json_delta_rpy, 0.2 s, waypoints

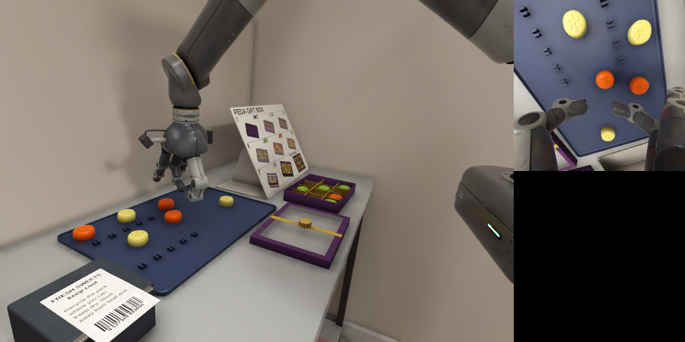R 696 -84 894, 2 -2 -100, 84 -54 3, 36, tips 0 -31 158, 30 119 162, 0 29 160, -30 123 158. Base. Camera 328 464 1156, 32 -90 -29, -94 -35 6

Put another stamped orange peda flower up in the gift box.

{"arm": {"position": {"x": 20.6, "y": 12.7, "z": -16.0}, "rotation": {"roll": 0.2, "pitch": -0.3, "yaw": -0.4}, "grip": 0.25, "thumb": {"thumb_x": 0.0, "thumb_y": -0.4, "thumb_z": 0.4}, "index": {"index_x": 0.0, "index_y": 5.6, "index_z": -5.6}, "middle": {"middle_x": 0.0, "middle_y": 1.2, "middle_z": 0.0}, "ring": {"ring_x": 0.0, "ring_y": 1.8, "ring_z": -1.0}}}
